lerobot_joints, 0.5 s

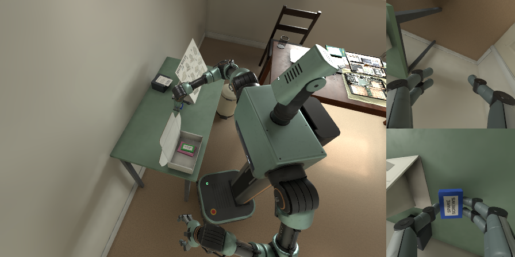R joints -23 62 109 36 -85 -44, 335 -542 876, -1 -37 -93, 43 84 -34, 37, tips 0 -26 145, 12 28 146, -12 28 146. L joints -7 33 136 39 -92 -70, 427 250 993, 42 -22 -88, 15 97 -16, 66, tips 0 42 146, 12 -41 147, -12 -41 146. Torso joints 782. Base. Camera 431 304 1906, -13 -52 -84, -98 18 5
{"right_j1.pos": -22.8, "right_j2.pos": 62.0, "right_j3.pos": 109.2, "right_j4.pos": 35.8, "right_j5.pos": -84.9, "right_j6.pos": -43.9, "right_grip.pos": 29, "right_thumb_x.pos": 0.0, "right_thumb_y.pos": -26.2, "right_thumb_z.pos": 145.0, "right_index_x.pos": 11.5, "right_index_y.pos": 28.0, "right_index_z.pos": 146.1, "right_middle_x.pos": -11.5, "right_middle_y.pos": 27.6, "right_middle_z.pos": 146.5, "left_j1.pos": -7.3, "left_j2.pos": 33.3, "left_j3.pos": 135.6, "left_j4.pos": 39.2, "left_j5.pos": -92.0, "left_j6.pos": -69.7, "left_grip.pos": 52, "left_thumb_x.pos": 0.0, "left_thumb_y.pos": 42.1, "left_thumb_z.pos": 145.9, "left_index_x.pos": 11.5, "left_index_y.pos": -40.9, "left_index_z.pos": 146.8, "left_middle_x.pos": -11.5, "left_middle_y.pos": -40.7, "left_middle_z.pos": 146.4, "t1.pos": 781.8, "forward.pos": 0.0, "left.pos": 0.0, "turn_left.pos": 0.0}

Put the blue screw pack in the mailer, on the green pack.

{"right_j1.pos": -40.6, "right_j2.pos": 54.1, "right_j3.pos": 132.9, "right_j4.pos": 8.8, "right_j5.pos": -97.4, "right_j6.pos": -42.8, "right_grip.pos": 18, "right_thumb_x.pos": 0.0, "right_thumb_y.pos": -15.6, "right_thumb_z.pos": 142.2, "right_index_x.pos": 11.5, "right_index_y.pos": 19.8, "right_index_z.pos": 145.2, "right_middle_x.pos": -11.5, "right_middle_y.pos": 18.7, "right_middle_z.pos": 144.5, "left_j1.pos": -7.3, "left_j2.pos": 33.4, "left_j3.pos": 135.5, "left_j4.pos": 39.2, "left_j5.pos": -92.0, "left_j6.pos": -69.7, "left_grip.pos": 53, "left_thumb_x.pos": 0.0, "left_thumb_y.pos": 42.2, "left_thumb_z.pos": 145.9, "left_index_x.pos": 11.5, "left_index_y.pos": -41.8, "left_index_z.pos": 146.7, "left_middle_x.pos": -11.5, "left_middle_y.pos": -40.6, "left_middle_z.pos": 146.5, "t1.pos": 781.7, "forward.pos": 0.2, "left.pos": 0.1, "turn_left.pos": 0.0}
